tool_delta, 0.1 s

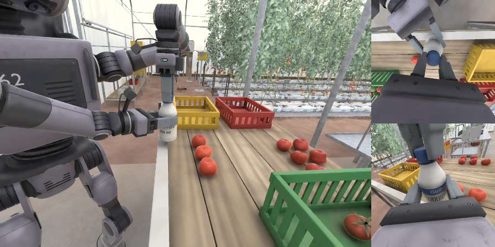R -51 207 512, 79 10 60, 60 0 -80, 59. L -50 133 512, 0 100 0, 10 0 100, 33. Camera 356, 2 40 91, 100 -4 0

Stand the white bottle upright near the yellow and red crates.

R500500500500500500495 L500500500500500497468
